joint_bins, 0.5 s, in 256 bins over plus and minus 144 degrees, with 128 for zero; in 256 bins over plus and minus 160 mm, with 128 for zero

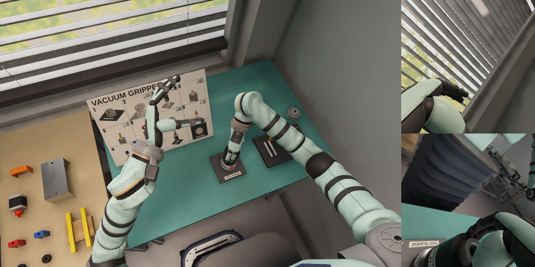R joints 45 24 -28 75 133 -140 -38, 435 -122 139, 0 0 -100, -71 71 0, 50, tips 14 7 105, 17 68 105, 4 70 105. L joints 38 25 -10 129 49 -49 107, 447 44 539, 15 -98 12, -93 -18 -31, 81, tips 13 10 103, 18 -89 104, 3 -89 105. Torso joints 377. Base. Camera 182 134 953, 40 -19 -90, -35 -93 4

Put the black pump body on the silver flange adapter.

126 126 130 127 125 127 127 111 128 128 128 128 128 128 128 128 128 128 128 128 128 128 128 128 255 128 128 128 128 128 128 128 128 128 128 128 128 128
